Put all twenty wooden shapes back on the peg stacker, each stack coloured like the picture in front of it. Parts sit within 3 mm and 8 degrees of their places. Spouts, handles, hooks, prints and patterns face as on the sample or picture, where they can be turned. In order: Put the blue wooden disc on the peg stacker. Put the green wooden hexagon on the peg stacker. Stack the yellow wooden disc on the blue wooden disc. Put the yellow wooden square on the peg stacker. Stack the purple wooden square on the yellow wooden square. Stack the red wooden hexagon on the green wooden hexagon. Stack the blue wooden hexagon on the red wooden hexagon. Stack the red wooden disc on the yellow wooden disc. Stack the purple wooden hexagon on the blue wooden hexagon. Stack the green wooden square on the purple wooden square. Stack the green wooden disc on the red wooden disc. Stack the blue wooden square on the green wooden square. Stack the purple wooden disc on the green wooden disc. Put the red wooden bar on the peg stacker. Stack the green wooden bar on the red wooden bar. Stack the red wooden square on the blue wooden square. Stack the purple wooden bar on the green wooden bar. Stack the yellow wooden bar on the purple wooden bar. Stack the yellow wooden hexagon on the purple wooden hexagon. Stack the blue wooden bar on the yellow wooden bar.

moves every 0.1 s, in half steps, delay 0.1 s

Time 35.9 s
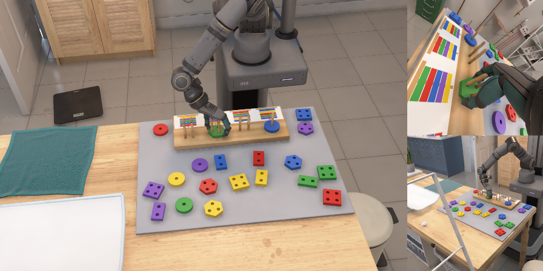C545 R500753513500600500591500458045t512510604i518568605m503568605e526655549

hold
R500500500t501511499i500493499m500496499
R500498500t500504500i500498500m500499500
Rt500499500i500501500m500501500
Rt500499500i500501500m500501500
R500490500t500498500i500502500m500502500
R500476500t500498500i500502500m500503500
R500448500t500494500i500506500m500506500
R498424497t500491500i500509500m500509500
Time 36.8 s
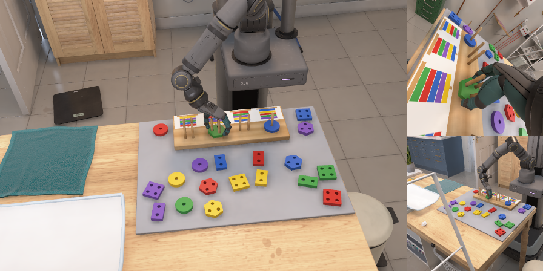C545 R500751513500600500591500458050t512508604i518570605m503571605e527654550

R487406482499506498500
R473408460499514498500
R454438430500524500500e491514487
R437476407500528500500e477544455
R428512394500530500500
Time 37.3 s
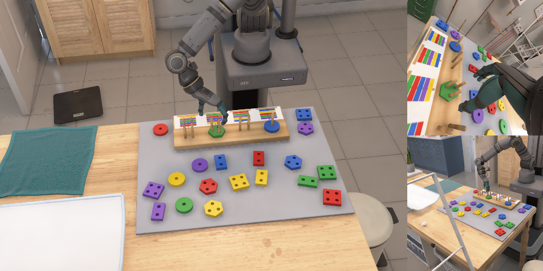C545 R496734507500600499587500451068t512499604i518579605m503580605e527649556

R426530391500532500500
R427544392500534500500t501500500
R431550394497534500500
R434556402497532500500
R440558410497528500500
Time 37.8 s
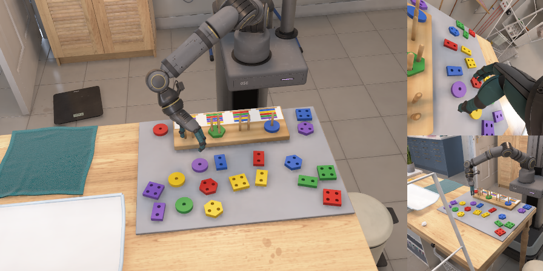C545 R480739484500600501573500432068t513499604i518579605m503580605e517666543

R449558426498524501500
R461554442498522501500
R476546463498516501500
R486536478497512500500
hold
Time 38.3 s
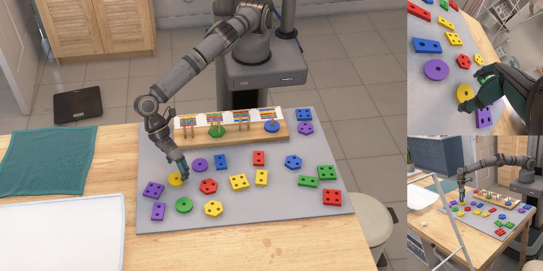C545 R469751469500600501560501420068t513499604i518579605m503580605e506685540

R498510497
hold
hold
hold
R500510500t500504500i500496500m500497500
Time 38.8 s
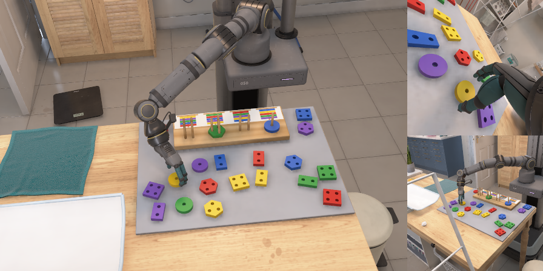C545 R468754467501600500557500418068t513499604i518579605m503580605e505687540

R500520500500500503500t500509500i500491500m500492500
R500526500t500513500i500487500m500488500
R500522500i500494500m500489500
Rt500505500i500495500m500495500
R500506500t500501500i499498500m500501500
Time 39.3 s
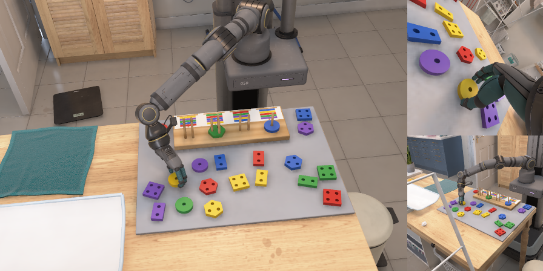C545 R468758467499600500558500418048t513509604i518569605m503569605e505688539

Rt500507500i499494500m500499500
Rt501513499i499491499m500497499
Rt501515498i500490499m500496499
R500498500i500490499m500495499
R500486500t501514498i500490499
R504472502502500499500
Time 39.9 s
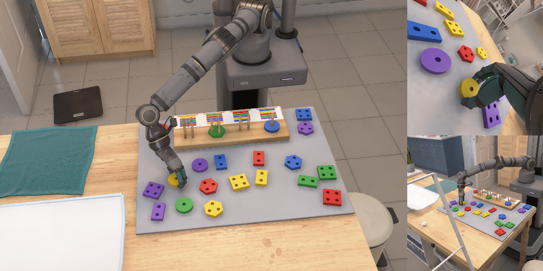C545 R468759467499600500558500418046t513510604i518568605m503568605e505689539

R522458514502496499500e529458496
R546448529502490499500e552432497
R570444546500484500500
R589446559500482500500
R601452568502480499500
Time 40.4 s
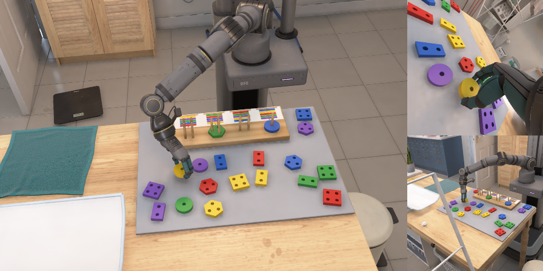C545 R475750472500600500561500421046t513510604i518568605m503568605e512678539

R606456571502480499500
R608460570502478499500e572416544
R608464570502478499500e568422552
R609468572502478499500e561428560
R609470572502480499500e552432568
